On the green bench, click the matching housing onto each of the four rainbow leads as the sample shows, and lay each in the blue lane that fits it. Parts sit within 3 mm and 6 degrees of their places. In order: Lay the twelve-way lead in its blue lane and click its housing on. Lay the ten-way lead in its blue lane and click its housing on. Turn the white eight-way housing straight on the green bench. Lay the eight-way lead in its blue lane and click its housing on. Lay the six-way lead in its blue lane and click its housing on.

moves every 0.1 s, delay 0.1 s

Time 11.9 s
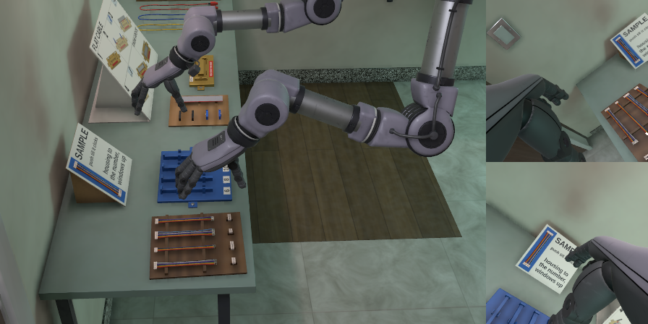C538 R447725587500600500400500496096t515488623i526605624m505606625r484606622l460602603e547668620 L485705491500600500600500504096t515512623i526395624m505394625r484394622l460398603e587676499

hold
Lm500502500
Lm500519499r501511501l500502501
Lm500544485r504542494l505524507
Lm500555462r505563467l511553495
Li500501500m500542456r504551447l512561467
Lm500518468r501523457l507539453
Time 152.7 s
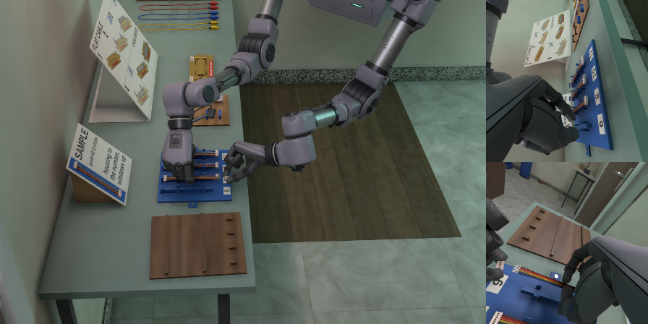C538 R465771572514599497487499401000t515536608i521554610m505545564r488542558l473539552e509724661 L490769574431567474551521417001t516465624i521442625m505455563r488457556l472460551e582743629

hold
Lt502487496
hold
hold
R500507501 L499502500499501500500
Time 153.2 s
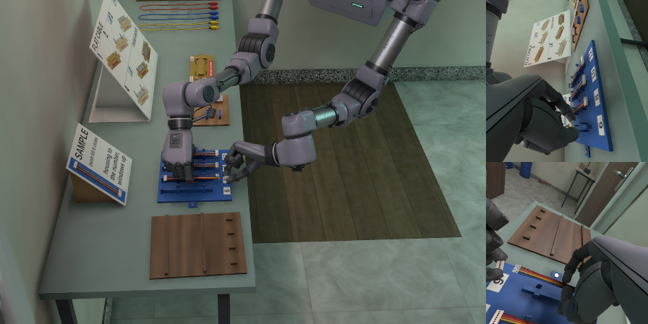C538 R465771572514599497487499401000t515536608i521554610m505545564r488542558l473539552e509724661 L490769574431567474551521417001t516465624i521442625m505455563r488457556l472460551e582743629

R500515502500499500500 L498504501499502500500
R500517502 L498505502499502500500
R499514501500499500500t501504499i500495497r500501500l500501500 L498506501499502499500
R499511500 L498506500499502499500
R499509500 L498505500498502500500
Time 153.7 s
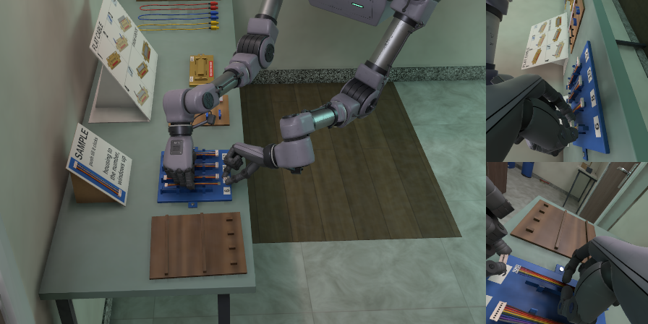C538 R465777573514599498488500401000t515536608i521554610m505545564r488542557l473539552e509724661 L489772575430567475549520415001t515465624i521442625m505455563r488457556l472460551e581742628

R499507500 L499505501498502500500
R499504500 L499505502499502500500
R498502500 L498505501499503500500
R498501500 L498505501
R498501501 L498505501499501499500
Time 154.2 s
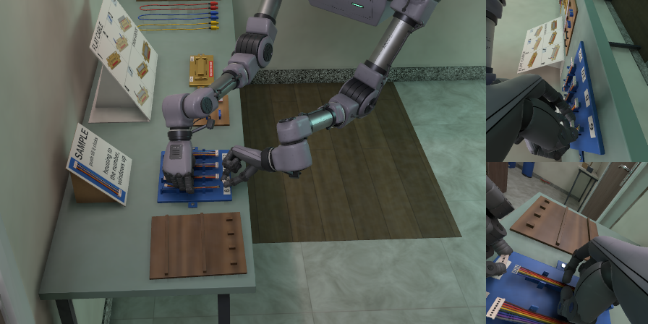C538 R465780572514599498488499401000t515535609i521554609m505545564r488543557l472540552e507723661 L488774575429567477545517413001t515465624i521442625m505455563r488457556l472460551e580742627

R498501503 L498505501499501499500
R498501503 L498503500
R498501501 L498503500
R499501500 L498504501
R500501500 L498503501
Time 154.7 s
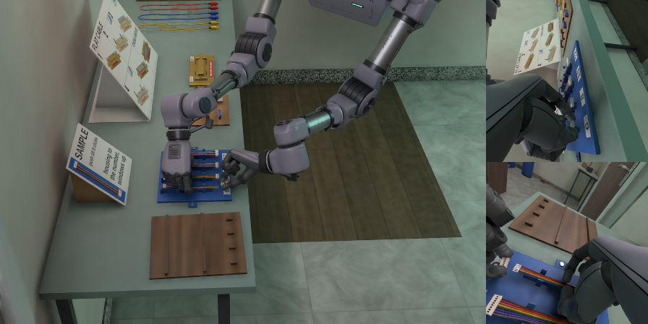C538 R464780573514599498488499401000t515536609i522554610m505545564r488543557l472540552e507723661 L487776575429567477544516412001t515465624i521442625m505455563r488457556l472460551e579741626

hold
L500501500
R501501500
hold
L500500500501500500500
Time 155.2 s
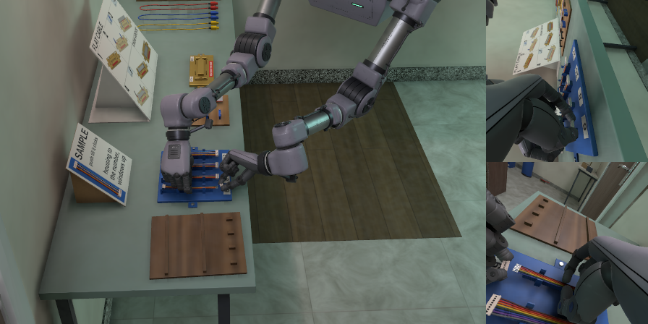C538 R464780573514599498488499401000t515536609i522554610m505545564r488543557l472540552e507723661 L487777575429567477544516412001t515465624i521442625m505455563r488457556l472460551e579740626

L498500499503499501500
L497500498504498502500
L497501499
L498501500
L498500500501500500500
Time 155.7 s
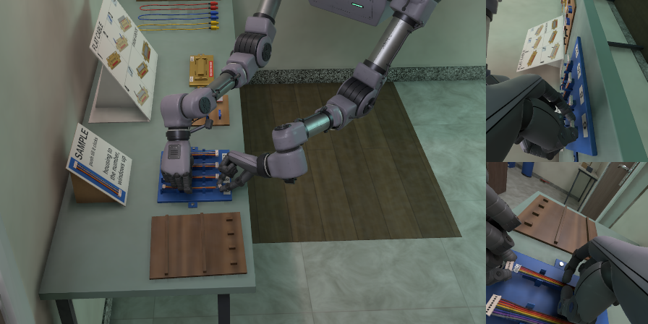C538 R464780573514599498488499401000t515536609i521554610m505545564r488543557l472540552e507723661 L486778575429567478546520413001t515465624i521442625m505455563r488457556l472460551e579740625

L499500500
L500501500
L500501500
L500501500
L499501499
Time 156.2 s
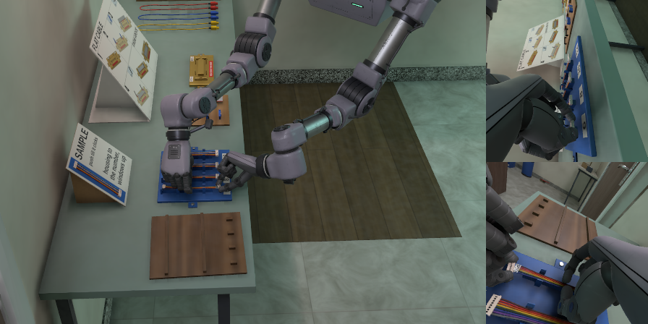C538 R464780573514599498488499401000t515536609i521554610m505545564r488543557l472540552e507723661 L485778575429567479546521413001t515465624i521442625m505455563r488457556l472460551e579739624

L500501499500501500500
L500500498500503500500
L500500498500505500500
L500500497500507500500
L499500497500510500500
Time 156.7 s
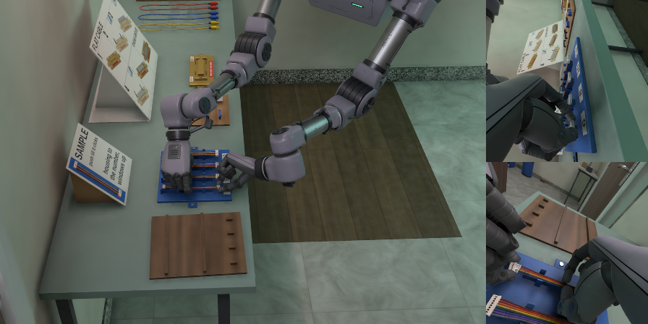C538 R464780573514599498488499401000t515536609i521554610m505545564r488543557l472540552e507723661 L485778574427567483541521411001t515465624i521442625m505455563r488457556l472460551e578738621

L498500497500513500500
L498500498500514500500
L498500499500514500500
L499499500500509500500
hold
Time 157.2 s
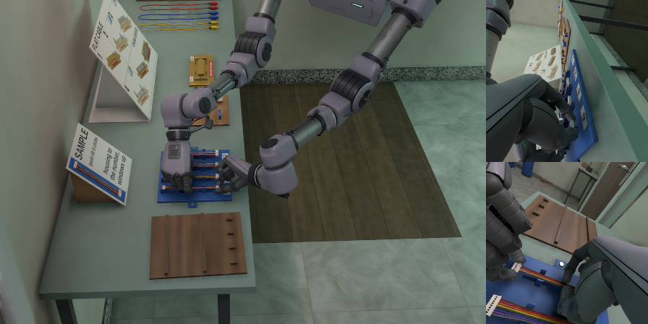C538 R464780573514599498488499401000t515536609i521554610m505545564r488543557l472540552e507723661 L484778574425566500519521404001t515465624i521442626m505455563r488457556l472460551e571724608

hold
hold
hold
hold
hold
Lt501493498i499508497
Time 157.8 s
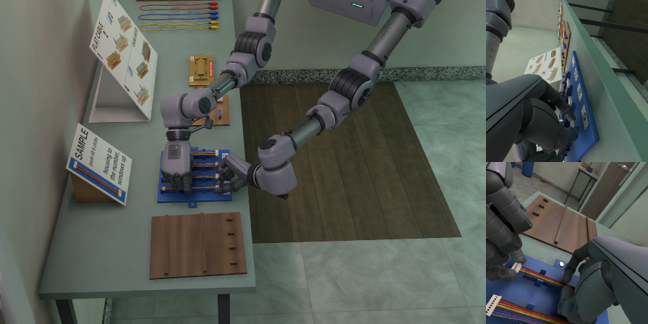C538 R464780573514599498488499401000t515536609i521554610m505545564r488543557l472540552e507723661 L484778574425566500518521404001t515465624i521442626m505455563r488457556l472460551e570722607

Lt500499500i500501500
Lt500501500i500499500
hold
Lt500501500i500499500
Lt500501500
Lt500504500i500496500
hold
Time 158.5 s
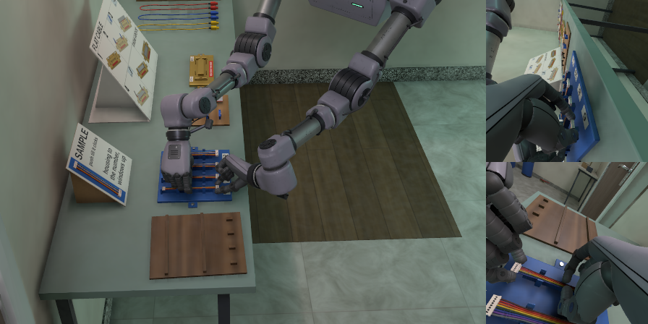C538 R464780573514599498488499401000t515536609i521554610m505545564r488543557l472540552e507723661 L484778574425566500518521404005t515467624i522439626m505455563r488457556l472460551e570722607

Lm500501502r500501502l500501502
Lm500501506r500502506l501502505
Lm500500507r500503507l501503506
Lm500500506r500502506l500502505
L503500500m500500506r500501504l500500504
